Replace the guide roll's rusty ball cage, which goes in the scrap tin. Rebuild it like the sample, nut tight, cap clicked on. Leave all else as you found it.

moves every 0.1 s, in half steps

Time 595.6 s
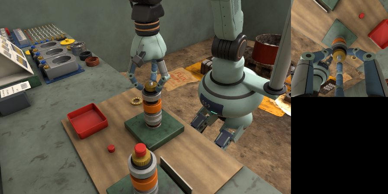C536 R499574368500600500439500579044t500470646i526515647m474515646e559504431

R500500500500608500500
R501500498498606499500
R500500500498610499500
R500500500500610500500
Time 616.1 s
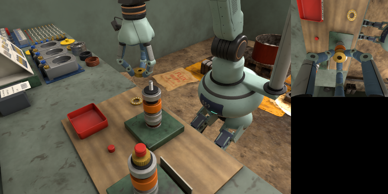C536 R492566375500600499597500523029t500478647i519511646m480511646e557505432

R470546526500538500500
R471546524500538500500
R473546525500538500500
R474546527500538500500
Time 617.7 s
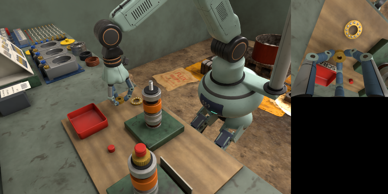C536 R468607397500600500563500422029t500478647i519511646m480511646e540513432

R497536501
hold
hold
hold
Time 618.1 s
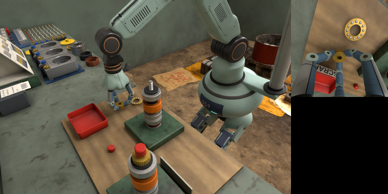C536 R467614397500600500557500418029t500478647i519511646m480511646e539514431

R500500500500502500500
hold
R500498500500500500500
R500498500
R500500500
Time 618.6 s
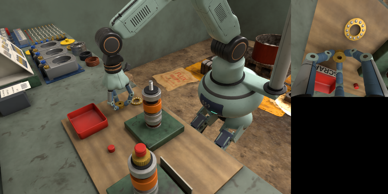C536 R467614397500600500556500417029t500478647i519511646m480511646e539514431

R500510500
R500518500m521485488
R500518500
R500512500
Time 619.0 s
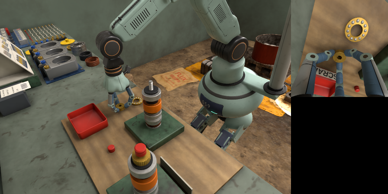C536 R467617397500600500556500417029t500478647i519511646m480511646e538515431

R500506500
hold
hold
hold
Rt500511496i489491495m511492495
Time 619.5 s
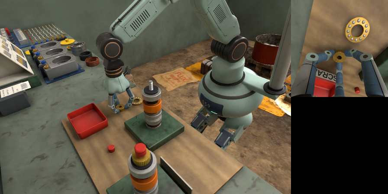C536 R467618397500600500556500417029t500478647i519511646m480511646e537516430

Rt500501500i499500500m501500500
Rt500498500i502501500m498501500
Rt500496500i503502500m497502500
Rt500491499i507504499m493504499
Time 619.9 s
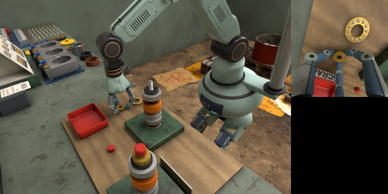C536 R467617397500600500556500417035t500474647i521513646m477513646e537516430

Rt500491499i508504500m493504500
Rt500495499i505503500m496503500
hold
Rt500501500
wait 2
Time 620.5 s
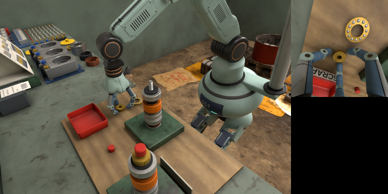C536 R467617397500600500556500417048t500468646i527516646m472516646e537515430

R503472503t500489500i510505500m490505500
R508444507
R522442516
R536460525i504502500
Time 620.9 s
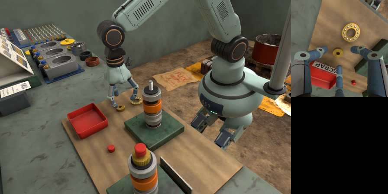C536 R470609399500600500556500417067t500458647i536520646m464520646e542512433

R550492534m499501500
R558518541
R552530539
R542528531
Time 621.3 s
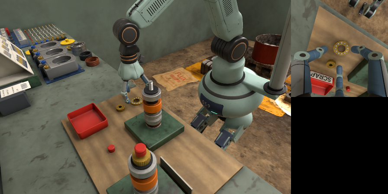C536 R482611408500600499556500417070t500457646i537521646m463521646e551506437

R524518517
hold
hold
hold
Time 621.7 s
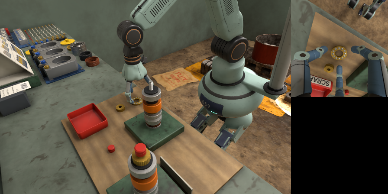C536 R484613409500600500556500417070t500457646i537521646m463521646e552505438

hold
R497512495t500505500i496498500m504498500
R494522492
R496524494t500505500m504498500
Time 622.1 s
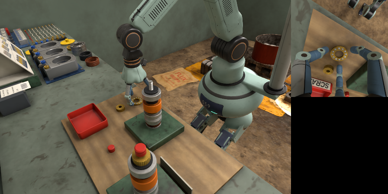C536 R483616408500600500556500417063t500461647i534520646m466520646e551506437

R498520499t500505500i496498500m504498500
Rt500505500i496498500m504498500
Rt500505500m504498500
R500500500t500505500i496498500m504498500
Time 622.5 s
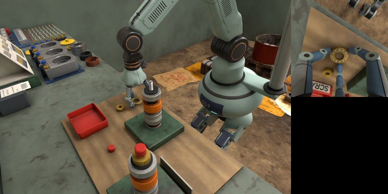C536 R483618408500600500556500417053t500466647i530518646m470518646e549507437

Rt500505500i496498500m504498500
Rt500505500m504498500
Rt500501500i501500500m500499500
Rt500503499i496497499m504497499
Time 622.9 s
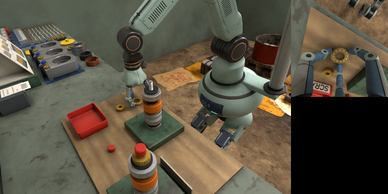C536 R483618408500600500556500417049t500469647i529517646m471517647e549507437

Rt500507497i491495497m509494497
Rt500509497i488493496m512493496
hold
hold
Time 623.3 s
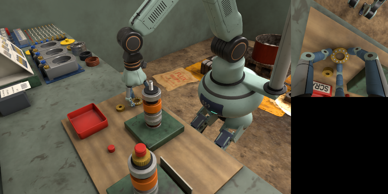C536 R483618408500600500556500417047t500470646i528516646m472516646e549507437

R493480496
R483462488
R464460475
R449466464
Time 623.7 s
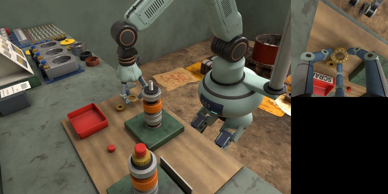C536 R478611404500600500556500417047t500470646i528516646m472516646e549507436

R443472462
R448480466
R466496476
R480510485
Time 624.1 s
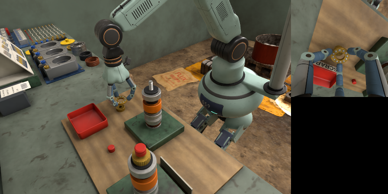C536 R468608398500600500556500417047t500470646i528516646m472516646e541512432

R491512495
hold
Ri489495496m511495496
hold
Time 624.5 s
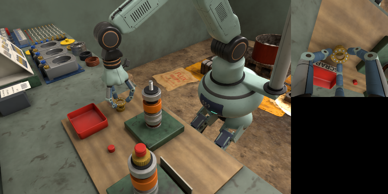C536 R467609397500600500556500417047t500470646i528516646m472516646e540513432

hold
R498512499
R497524501
R497524501
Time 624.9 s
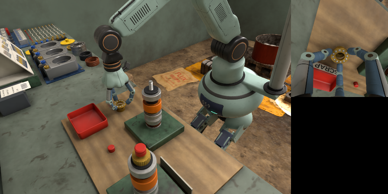C536 R467612398500600500556500417047t500470646i528516646m473517646e539514431

R500516500
R500508500
R500504500
Ri488496497
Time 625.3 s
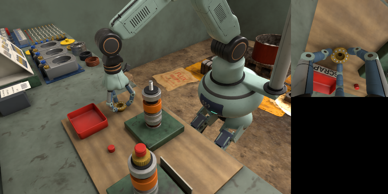C536 R467614398500600500556500417047t500470646i528516646m473517646e538515431

hold
Rt500506499i491497498m508496498
Rt500502499i497498499m503498499
Rt500499500i501500500m499500500
Rt500496500i503501500m498501500
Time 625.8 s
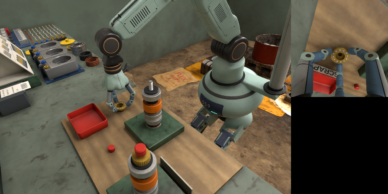C536 R467614398500600500556500417049t500469646i529517646m471517646e538515431

Rt500495500i504502500m496502500
Rt500491500i507504500m493504500
Rt500493500i504502500m495503500
Rm497501500
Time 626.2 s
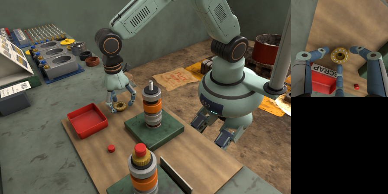C536 R467614398500600500556500417062t500461646i534520646m466520647e538515431

hold
hold
R503462497t500494500i505503500m495503500
R509424492t500491500i508505500m492505500
R521406482m493504500
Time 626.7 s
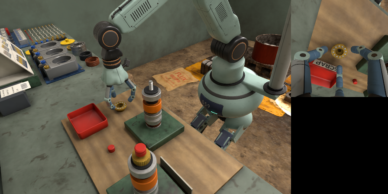C536 R467609397500600500556500417068t500457646i536521646m464521647e541512432

R531406470
R546412458
R555422449
R561430445
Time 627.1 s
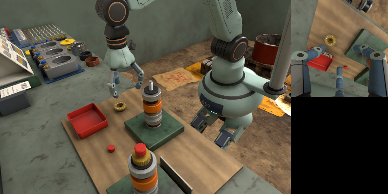C536 R477587388499600500556500417081t500451646i542524646m458524647e550507433

R562434443
R565434440
R564438441
R560448446
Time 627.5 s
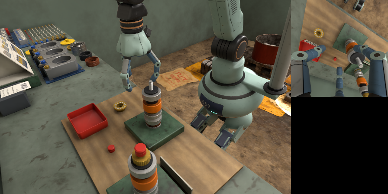C536 R491573376499600500556501417081t500451646i542524646m458524646e557505432

R555462451
R537498466
R519530481
R506528494
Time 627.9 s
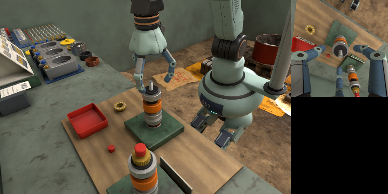C536 R499572368499600500556501417081t500451646i542524646m458524646e559504431

hold
R500502500
hold
hold
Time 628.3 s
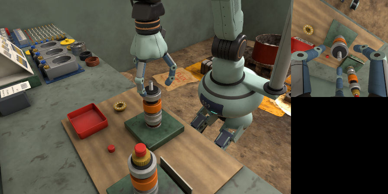C536 R499573368500600500556500417081t500451646i542524646m458524646e559504431

hold
R502524501t500505500i496497500m504498500
R502550501
R502564501t500505500i496497500m504498500
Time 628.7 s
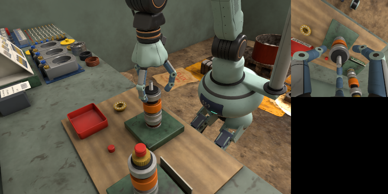C536 R500578368500600500556500417076t500455647i540523646m460523647e558504430

R500564500t500505500i496498500m504497500
R500550500t500505500i496498500m504497500
R500538500t500505500i496498500m504497500
R500520500t500505500i496498500m504498500
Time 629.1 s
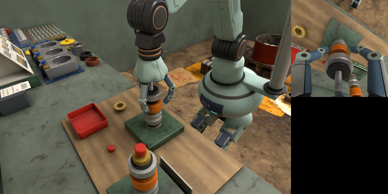C536 R500590368500600500556500417064t500461647i535520646m465520647e557505429

Rt500505500i496498500m504498500
Rt500505500i496498500m505498500
Rt500505500i496498500m504498500
Rt500499500i496498500m504498500
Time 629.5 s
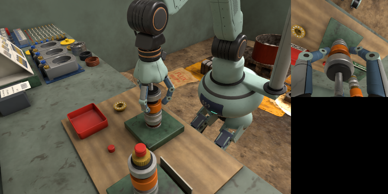C536 R500590368500600500556500417056t500464647i532518646m468518647e557506429

Rt500499500i496498500m500500499
Rt500501499i500500501m501499499
Rt500511497i491495497m511494497
Rt500519494i480489492m522487492
Rt500524491i472484486m529483487
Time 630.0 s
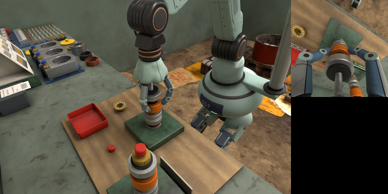C536 R500590368500600500556500417052t500466646i529517646m470518646e557506429

Rt500523492
Ri474485487
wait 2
R500474500
R500446500
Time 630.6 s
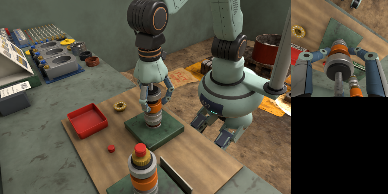C536 R500589368500600500556500417051t500466646i529516646m471518646e557505429

R500416500
R502396501
R500394500
R503406499
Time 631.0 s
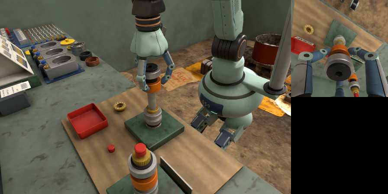C536 R500571368500600500556500417051t500466646i529516646m471518646e559504431

R506434494
R515462486
R525502477
R534534467
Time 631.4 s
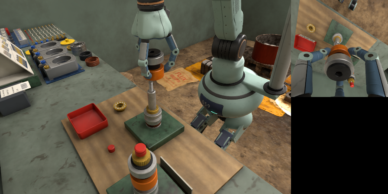C536 R503561365500600500556500417051t500466646i529516646m471518646e560504430

R546558458
R552574452
R555582449
R555580449i473486487m526483487
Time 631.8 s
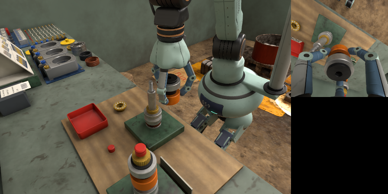C536 R513576355500600501556501417051t500466646i529516646m471518646e561505427

R555578449
R558578448
R557578450
R555578449
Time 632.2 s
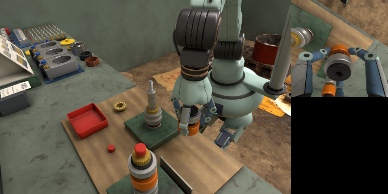C536 R525594343499600501556501417051t500466646i528517646m471518646e561508419

R549570455498500499500
R543564460
R528550474
R515540488
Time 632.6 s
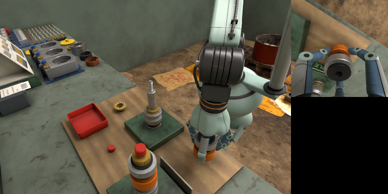C536 R534607335500600500556501417051t500466646i528517646m471518646e561513410

R505518497
hold
hold
hold
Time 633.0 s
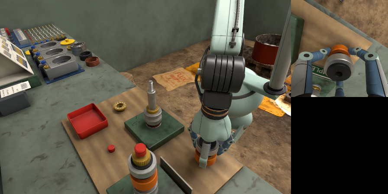C536 R535611334500600500556500417051t500466646i528517646m471518646e561514409

hold
R500508500
R500516500
R499516502
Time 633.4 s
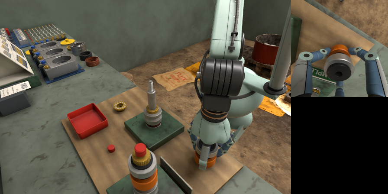C536 R535614334500600500556500417051t500466646i528517646m471518646e560514409

R499508502
R500502500
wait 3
R500500500t500516496i476488491m523484491
Rt500504502i491496500m509493500
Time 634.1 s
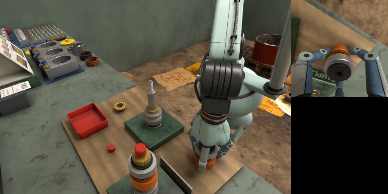C536 R535615334500600500556500417052t500466647i528517646m471518646e560515408

Rt500479506i516510506m484508506
R499502502t500460502i537521502m464520502
R499504502t500462500m466519500
Rt500470495i527515496m474515496
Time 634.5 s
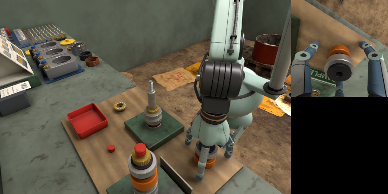C536 R535615334500600500556500417124t500429650i560535650m440535650e560515408

Ri515508496m486509496
Rt500494498m492505497
Rt500497499i504502498
Rm498501499
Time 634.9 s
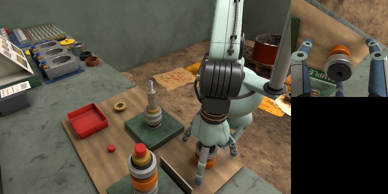C536 R535615334500600500556500417142t500419647i570541647m430541647e560515408

R500480500498500499500t500512499i490494499m509494499
R500442500495500496500t500512500m510494500
R497412503492500493500t500511499i490495499m509495499
R493398508490500492500t500507499i491495499m509495499
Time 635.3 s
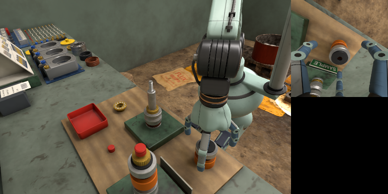C536 R534604335502600496556496417124t500430647i560535647m439535647e561511413

R487392513488500492500t500506500i490494500m510495500
R480394521488500492500t500505500i489493500m510494500
R471400528489500490500t500505500i489493500m511494500
R463406536487500489500t500507500i489494500m510494500
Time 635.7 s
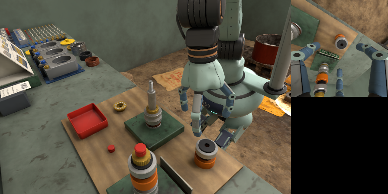C536 R530579340510599486555483418098t500438647i547527646m452528646e563505424

R454414543486500491500t500508500i489494500m510494500
R445418551488500492500t500509500i489494496m510494497
R440430558488500492500t500509500i489494492m510494494
R434442564488500492500t500509500i488493487m510494490
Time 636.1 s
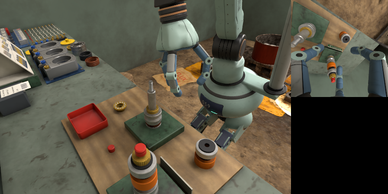C536 R518562351516596476554471421071t500449647i533519641m465520643e563502432

R428452571490500492500t500508500i490494490m511494489
R424460574490500492500t500512494i491495494m510494492
R428478569490500492500t500512490i492495498m509494495
R435506562488500492500t500512488i495497499m508495498
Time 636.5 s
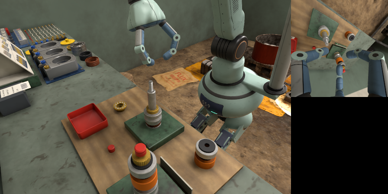C536 R503555366522592467552461424044t500463640i522513633m476513633e560502437

R451534547490500492500t500512490i495497499m505497499
R472558526492500493500t500509495i496498500m505498500
R490556509495500496500t500507498m503498500
R499528504t500505500i498499500
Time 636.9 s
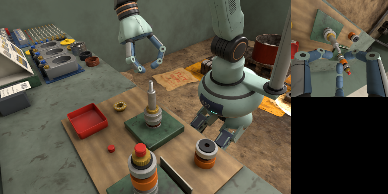C536 R497565371526589462550454427029t500474633i518510633m482510633e557503438

R502506501500500500500t500505500
Rt500503499
Rt500505498i494497497m505497497
Rt500503500i499500500m501500500
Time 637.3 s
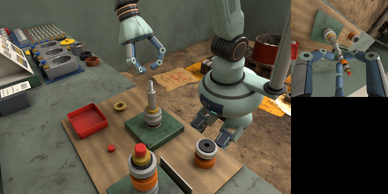C536 R498565371526589462550454426022t500479632i515509632m484509631e557503438

Rt500504499i494497497m506497497
Rt500500501i503501501m498502501
hold
Rt500499501
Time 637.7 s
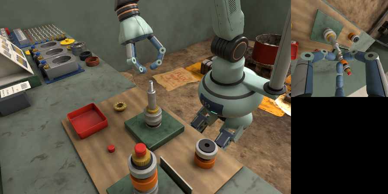C536 R498565371526589462550454426022t500480632i516509632m484510632e557503438

Rm498501501
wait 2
Ri502501507m498501507
Ri514509508m485508508
Ri515509508m485509508
Ri517510507m483509507
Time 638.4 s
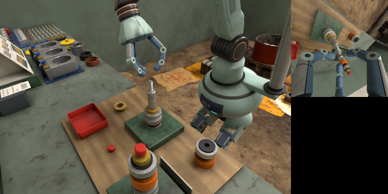C536 R498565371526589462550454426039t500480633i527516640m473516640e557503438

Ri512507505m488507505
Ri510506505m490506505
Ri507504503m493504503
hold
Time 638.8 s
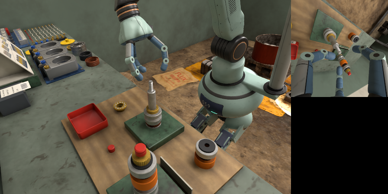C536 R498565371526589462550454426060t500480633i540523646m459523646e557503438

hold
hold
hold
hold
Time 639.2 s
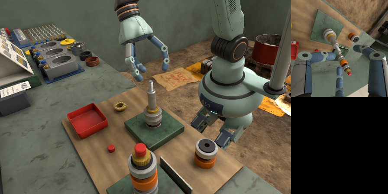C536 R498565371526589462550454426062t500480633i542524647m458524647e557503438

R500528500
R501558498
R501580498
R500586500
